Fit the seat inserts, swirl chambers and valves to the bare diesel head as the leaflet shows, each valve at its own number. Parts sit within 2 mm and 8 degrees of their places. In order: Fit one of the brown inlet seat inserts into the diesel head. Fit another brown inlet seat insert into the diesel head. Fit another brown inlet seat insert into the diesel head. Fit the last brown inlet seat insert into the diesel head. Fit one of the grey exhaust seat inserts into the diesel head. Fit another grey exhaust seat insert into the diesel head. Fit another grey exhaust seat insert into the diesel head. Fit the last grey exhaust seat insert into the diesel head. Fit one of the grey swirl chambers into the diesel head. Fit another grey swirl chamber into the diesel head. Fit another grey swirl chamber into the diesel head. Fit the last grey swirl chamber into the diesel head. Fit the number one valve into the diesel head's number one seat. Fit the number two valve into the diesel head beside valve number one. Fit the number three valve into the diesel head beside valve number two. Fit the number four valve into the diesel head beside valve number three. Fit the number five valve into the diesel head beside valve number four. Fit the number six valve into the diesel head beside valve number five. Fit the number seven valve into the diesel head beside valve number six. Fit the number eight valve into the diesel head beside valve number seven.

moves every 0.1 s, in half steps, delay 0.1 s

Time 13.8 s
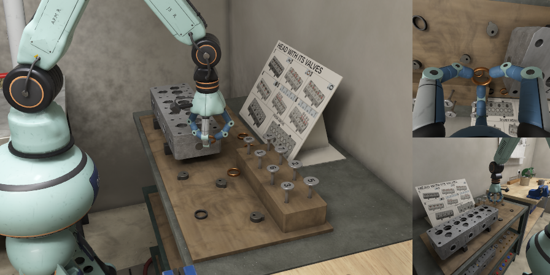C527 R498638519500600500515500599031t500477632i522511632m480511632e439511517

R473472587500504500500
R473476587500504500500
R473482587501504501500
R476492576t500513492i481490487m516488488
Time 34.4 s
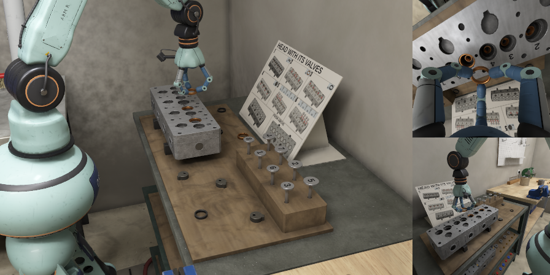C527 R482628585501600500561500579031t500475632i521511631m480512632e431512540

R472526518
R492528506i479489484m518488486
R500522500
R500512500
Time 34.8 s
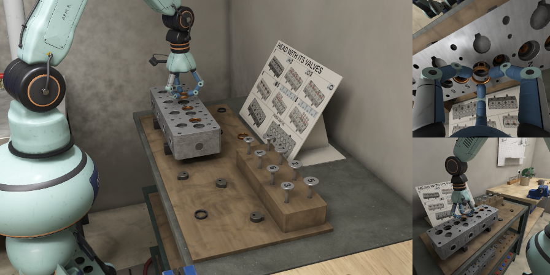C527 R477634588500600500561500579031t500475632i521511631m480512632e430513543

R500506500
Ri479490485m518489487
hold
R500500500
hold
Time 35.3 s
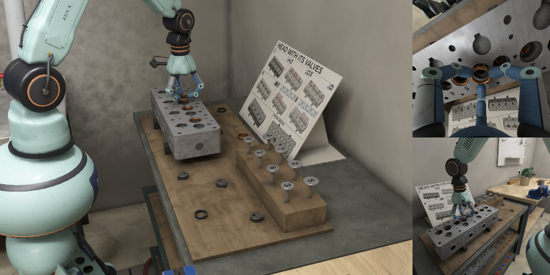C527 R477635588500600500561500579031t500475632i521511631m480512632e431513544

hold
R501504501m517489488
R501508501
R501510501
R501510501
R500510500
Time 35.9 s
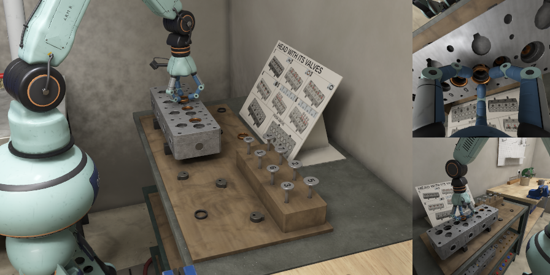C527 R477637588500600500561500579031t500475632i521511631m480512632e431514545

R500510500
R500508500
R500506500
hold
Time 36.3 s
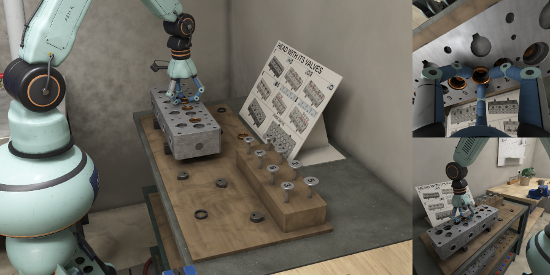C527 R477639588500600500561500579031t500475632i520511631m480512632e432515545

hold
hold
Rt500507496i489495494m509494495
Rt500501500i499500500m501500500
R500498500t500498500i502501500m498501500
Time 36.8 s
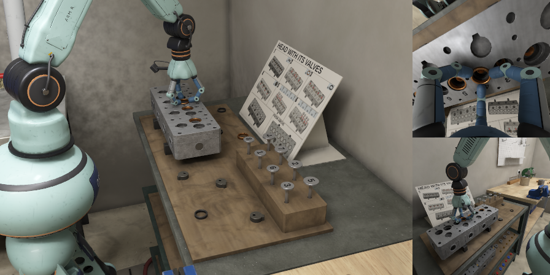C527 R477639588500600500561500579031t500475632i520512631m480512632e432515546

Rt500496500i504502500m497502500
hold
Rm497502500
R500498500500502500500t500496500i504502501m495503500
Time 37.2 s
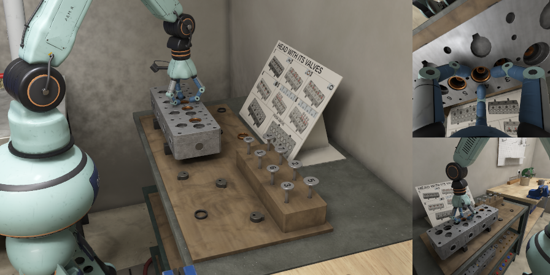C527 R477639588500600500561500579038t500472632i524513631m477513632e432515545

R501488499500506500500i503502501
R507474498500508500500i503502501
R524462495500510500500
R548458490500510500500
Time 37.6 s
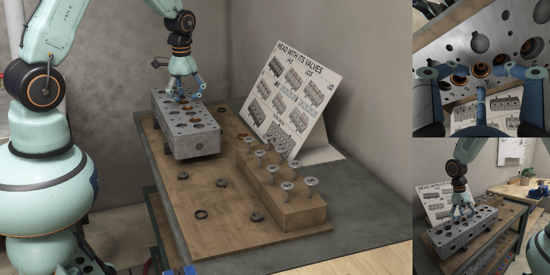C527 R479635588500600500564500576046t500468632i527515632m473516633e431514544

R574476485500510500500
R593500480499508501500
R598520480500510500500
R596534480500510500500
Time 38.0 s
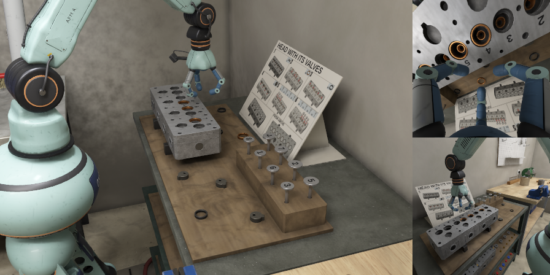C527 R496631584499600500570500572047t500468632i527515632m473516633e437516543

R593544480499510499500
R589552481500510497500
R580564482500510497500
R570572483500510497500
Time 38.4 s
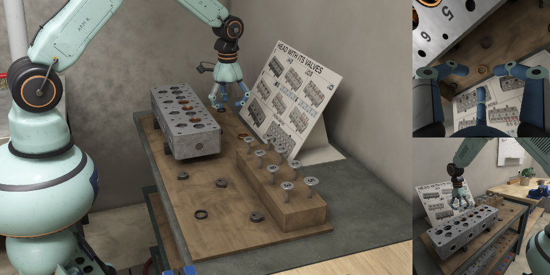C527 R515642579499600500575501566047t500468632i527515632m473516633e451528544

R549570491501508499500
R530562495501508499500
R513546498500506497500
R503532500
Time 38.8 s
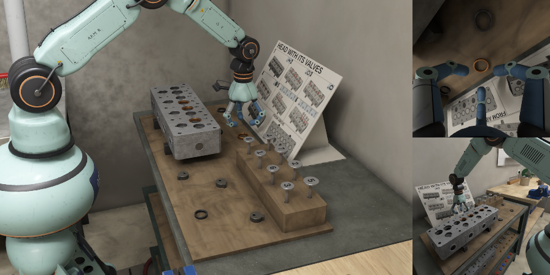C527 R525656577499600500579501561047t500468632i527515632m473516633e462541545

R500518500
R500510500
hold
hold
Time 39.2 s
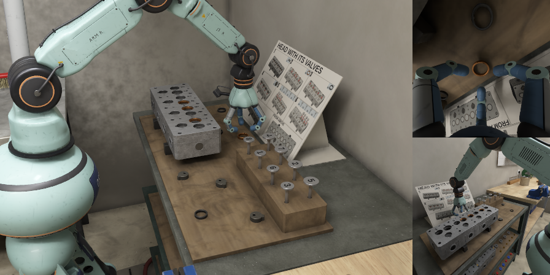C527 R525660577500600500580500560047t500468632i527515632m473516633e463544546

hold
R499512499
R499524499t500500501
R500528500t500504499i494497497m506496497
R500526500t500504500i496498500m504497500
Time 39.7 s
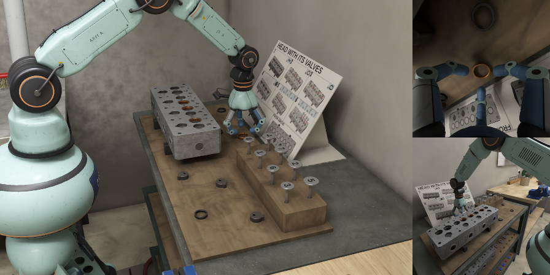C527 R525662576500600500580500560047t500468632i527515632m473516633e464545547

R500520500t500502500i498499500m502498500
R500512500t500508497i490494496m509495496
Rt500505501i497498501m503498501
Ri497498501m503499501
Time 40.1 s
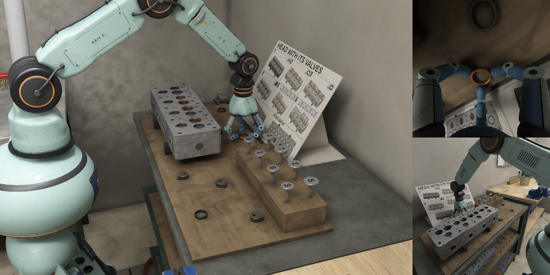C527 R525666577500600500580500560036t500473632i522513631m478513631e465547547

Rt500502500i497498500m503498500
Rt500504497i494496496m507496496
Rt500502498i496498497m504498497
hold
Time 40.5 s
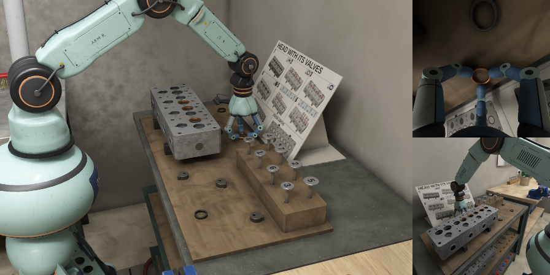C527 R525666576500600500580500560031t500475632i520511632m480512632e465547547

Rt500503498i495498497m505498497
Ri494497497m506497497
Rt500504498m507497496
Ri493496496m508496496
Rt500505498i492496496
R500496500500502500500t500506497i491495495m509496495
R500488500500504500500m510495494
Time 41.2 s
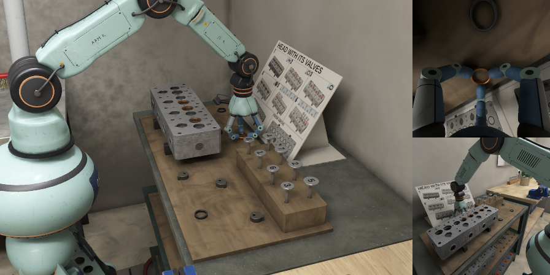C527 R525666576500600500580500560031t500475632i520511631m479511631e465547547

R500474500500504500500t500507497i491494494
R499462501500504500500m511495494
R490444505500504500500t500508496i490493493m512495493
R479432511500504500500
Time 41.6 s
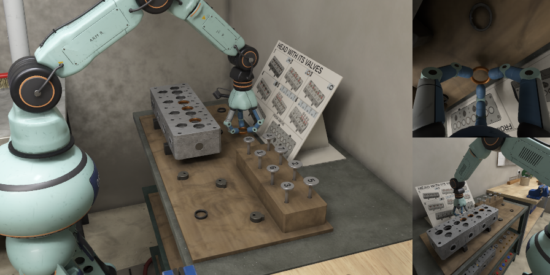C527 R525660577500600500582500558031t500475632i519512631m479511631e464544546

R458426524499506501500t500509495i489492492m513494492
R438428538499506501500i488492492m514494492
R425436545t500510494i487491491m515493491
R418446550500504500500m515493490
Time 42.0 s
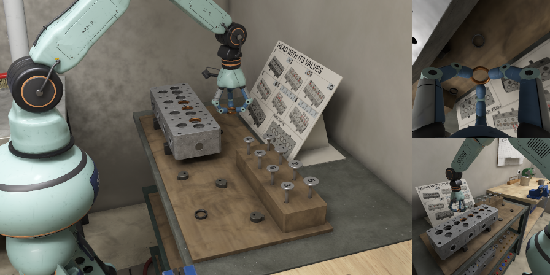C527 R514644583501600500584499555031t500475632i519512631m479511631e454532547

R414452551500506503500t500511494i486491490m516493490
R413458553500504503500t500512493i486490489m517492489
R411464554499504501500
R410468553499504501500i484489489m518492488
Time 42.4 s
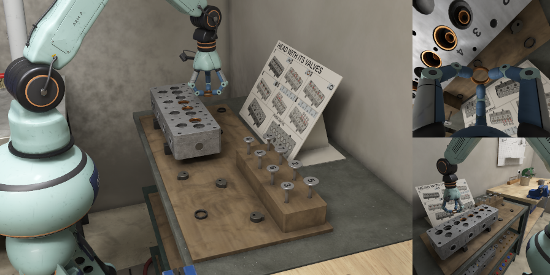C527 R495634595501600500586500552031t500475632i519512631m479511631e441522549

R407474556501504501500t500513492i484489488m519491487
R410484553501504501500
R422498545500506503500t500514491i483488486m520491486
R443514535
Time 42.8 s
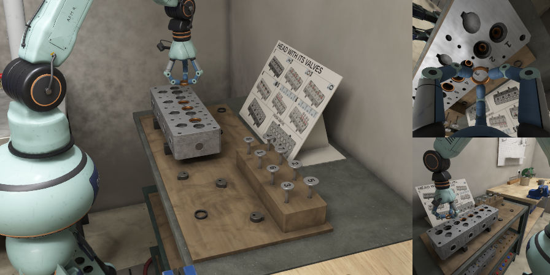C527 R475629607501600500587500549031t500475632i519512631m479511631e431517551

R471524519501504501500
R492526506500504500500
R500520500
R500512500
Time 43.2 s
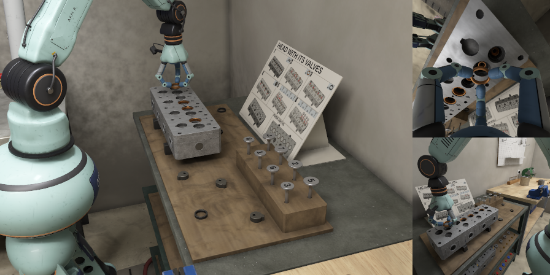C527 R470634611500600500589500546031t500475632i519512631m479511631e429518555

R500506500
hold
hold
hold
R501506501
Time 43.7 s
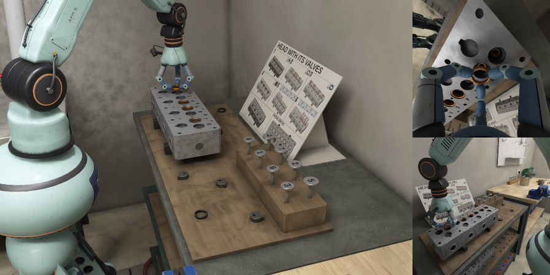C527 R470635611500600500589500546031t500475632i519512631m479511631e429519556

R503510503
R503510503
R501510501
R500512500
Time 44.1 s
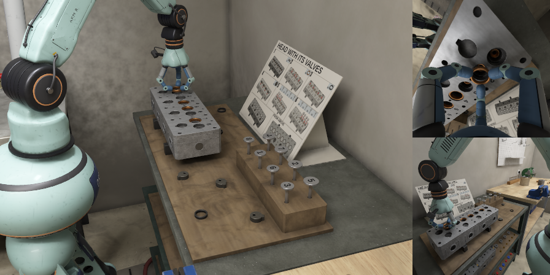C527 R470637612500600500589500546031t500475632i519512631m479511631e430520557

R500510500
R500508500
R500506500
hold
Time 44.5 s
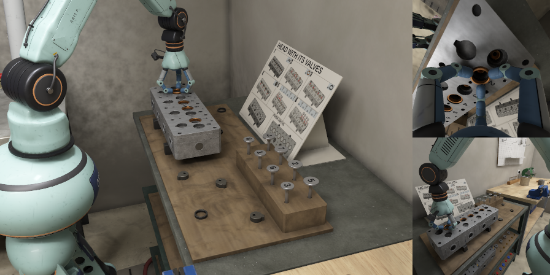C527 R470639612500600500589500546031t500475632i519512631m479511631e431521557

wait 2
Rt500507496i491493494m511496494
R500498500t500501500i499500500m501500500
Rt500498500i502501500m498501500
Rt500496500i504502500m496502500
hold
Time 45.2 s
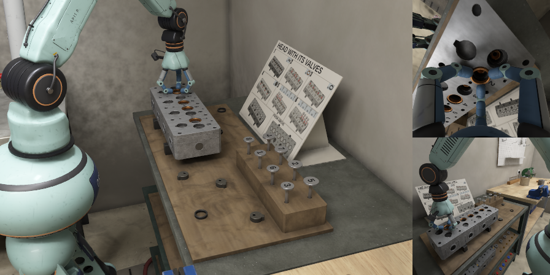C527 R470639612500600500589500546031t500475632i519512631m479511631e431521558

Ri504502501m498502501
R500498500500502500500t500498500i504502501m498502501
R500486500500510500500m498502501
R504474501500520500500
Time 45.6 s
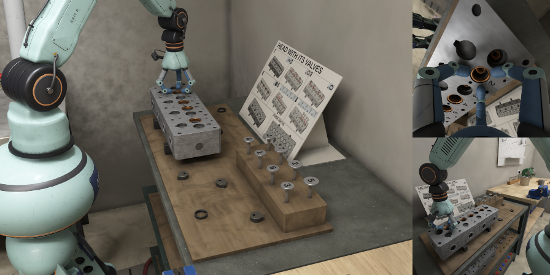C527 R470639612500600500589500546040t500471632i524514632m476513632e431521557

R522462512500522500500
R540458524500522500500
R561478535500522500500
R574502541500524500500
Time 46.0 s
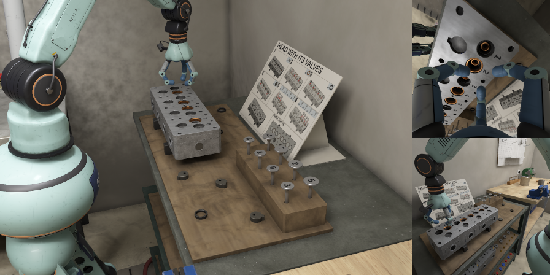C527 R475631614500600500595500531043t500470632i525515632m474515632e431520557

R577522544500524500500
R574534544501522499500
R571546541501522499500
R565552536501522499500
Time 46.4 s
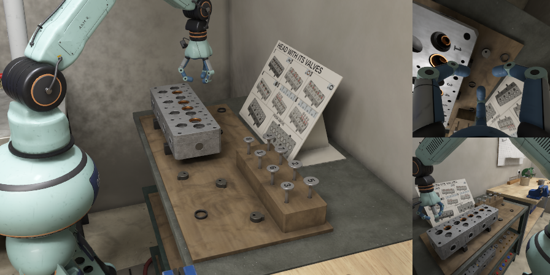C527 R492635623499600500599501514043t500470632i525515632m474515632e441533564

R559562533501522499500
R553568531501522499500
R538570521501522499500
R523564513500520497500
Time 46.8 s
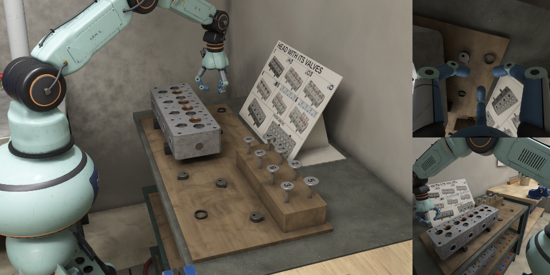C527 R505647630499600500600501496043t500470632i525515632m474515632e450551572

R510548507500512497500
R503532503501504499500
R501516501
R500508500
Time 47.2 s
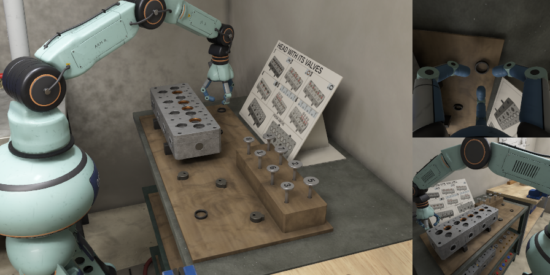C527 R508658632500600500599500486043t500470632i525515632m474515632e453561574

hold
hold
R500500500
hold
R500502500
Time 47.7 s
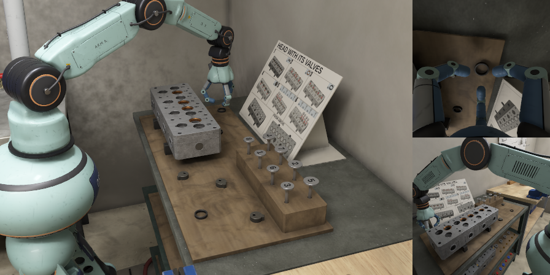C527 R508659632500600500599500487043t500470632i525515632m474515632e453561574

R501512499
R503524497t500502500i497498500m503499500
R504528498
R501526499t500506500i493495500m508496500
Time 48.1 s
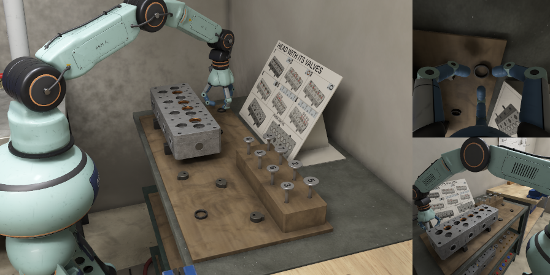C527 R509663632500600500599500487041t500471632i524514632m475514632e454563575

R500522500i496497500m504497500
R500512500i496498500m504497500
R500504500t500503500i496498500m504497500
hold
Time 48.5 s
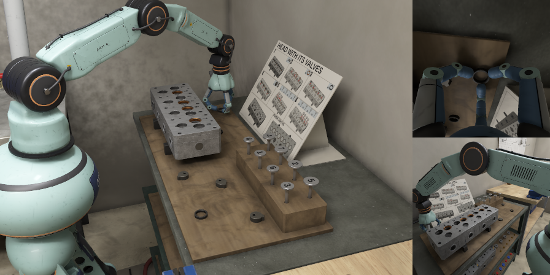C527 R509667632500600500599500487028t500477632i519511632m481511633e454565575

Rt500503500i501500500m500501500
Rt500502499i495497497m505497497
hold
Rt500502498i494497497m506496497
Rt500502499
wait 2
R500498500
R500490500
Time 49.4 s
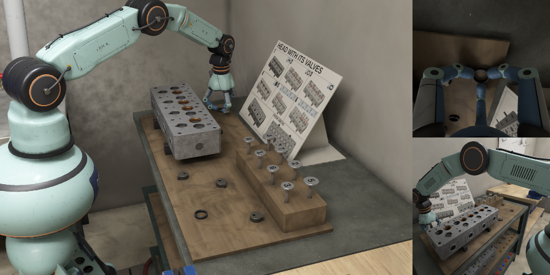C527 R509666632500600500599500487026t500478632i518510632m482510632e455565575

R500474500
R500460500t500504498i494497497m506497497
R493444499
R483430495t500505497i492497496m507496496
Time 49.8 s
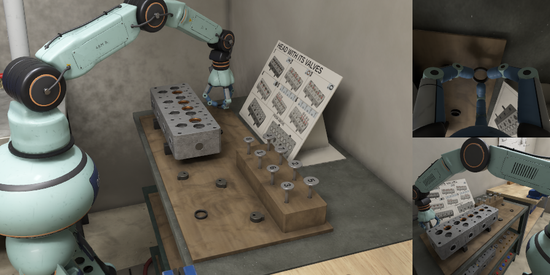C527 R509661632500600500599500487026t500478632i518510632m483510632e454562574

R466424490i491496496
R449424488t500506497i491496495m508495495
R436430484t500506496i490495494m509495494
R429438480t500507496i489495494m510494494
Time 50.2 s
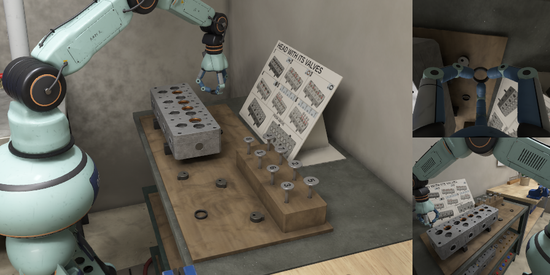C527 R501645630500600501599500487026t500478632i518510633m483510632e448547571

R421446479i488494493m511494493
R419452479t500508496m511493493
R414460477t500509495i487494492m512493492
R416470479i486493491
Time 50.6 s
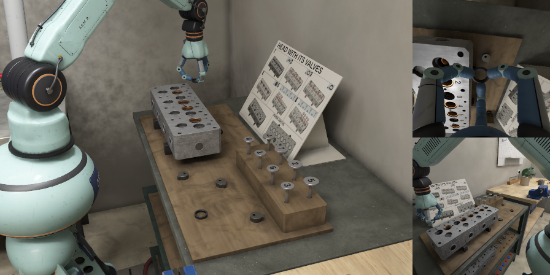C527 R485633626501600501599499487026t500478632i518510633m483510632e437530565

R426490480t500510494i486493490m513492491
R440508485
R467522491i485492490m514492491
R489526498t500509495i486493491m512492492
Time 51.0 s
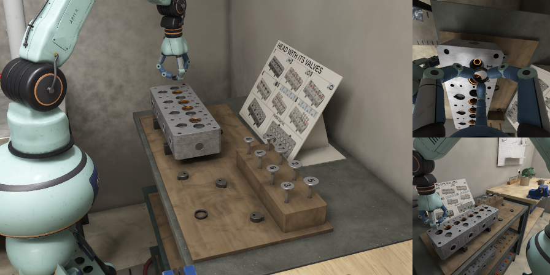C527 R468630622501600501599500487025t500478632i518510633m483510632e428521560

R500520500t500508495i487494492m511493493
R501514501
R500508500i488494492
hold
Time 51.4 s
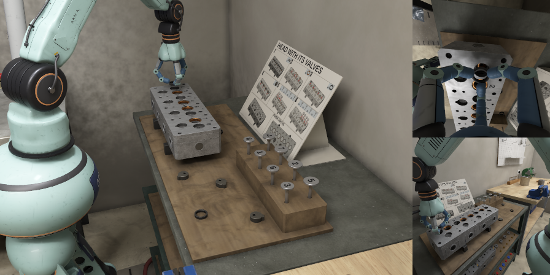C527 R467635622500600500599500487025t500478632i518510633m483510633e429522561

hold
hold
R503504500
R504508498
R503510500
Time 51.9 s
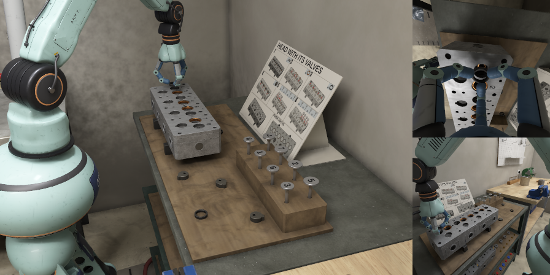C527 R467635622500600500599500487025t500478632i518510633m483510633e429522561

R501510499
R500510500
R500510500
R500508500
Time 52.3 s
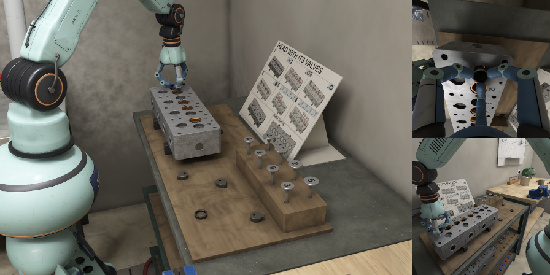C527 R468638621500600500599500487025t500478632i518510633m483510633e430523562

R500506500
R500504500
hold
hold
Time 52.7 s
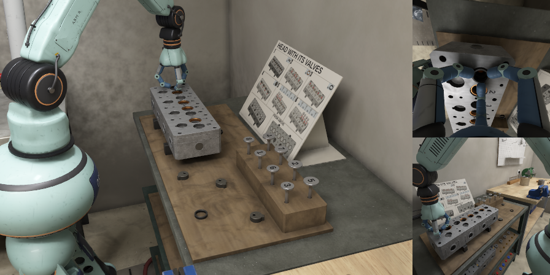C527 R468639621500600500599500487025t500478632i518510633m483510633e430524563

Rt500506496i491496494m508495495
R500498500t500502499i497499499m503498499
Rt500499500i501500500m499501500
Rt500496500i503502500m497502500
Rt500494500i505503500m495503500
Rt500497500m495503500
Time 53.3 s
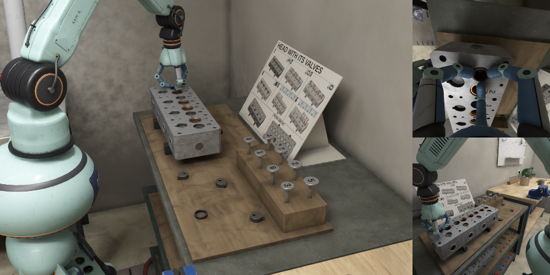C527 R468639621500600500599500487027t500477632i519510633m482510633e430524563

Ri503502500
R501492499500506500500t500497500i504503500m495503500
R503480497500516500500
R515470487500522500500
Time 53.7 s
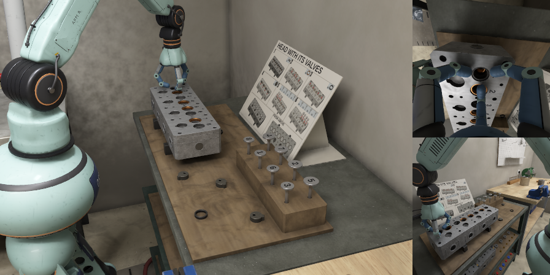C527 R468638621500600500599500485037t500473632i523513633m477513633e430523562

R533464471500522500500
R552468456500522500500
R565478445500522500500
R569488441499522501500
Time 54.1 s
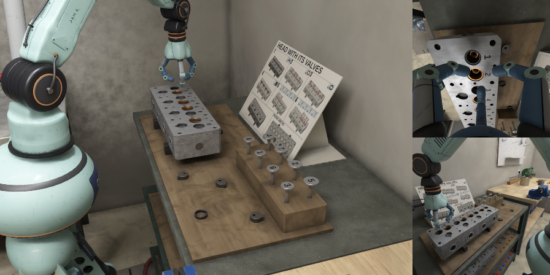C527 R474631615500600501595500468044t500470632i526515633m474515633e431520557

R571498438497522500500
R571508438499524499500
R570518440499524499500
R566532444500522500500
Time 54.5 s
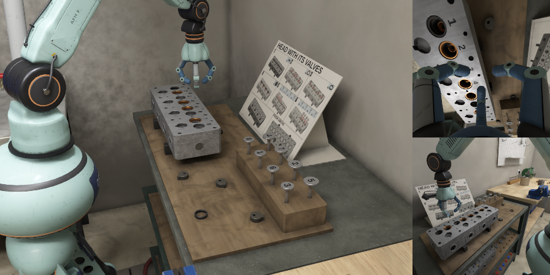C527 R490630601499600500588501452044t500470632i526515633m474515633e437520551

R562546448500522500500
R551560457499522499500
R540574466500522497500
R525580479500522497500
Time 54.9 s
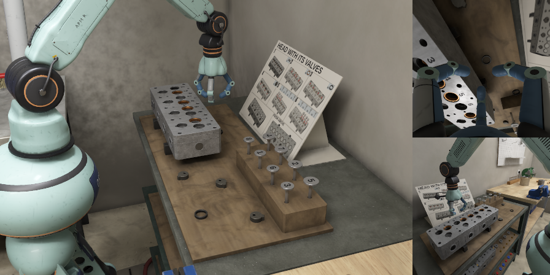C527 R503640590499600500578501438044t500470632i526515633m474515633e446526549

R511574491499522499500
R501558499499518499500
R500538500
R499522499
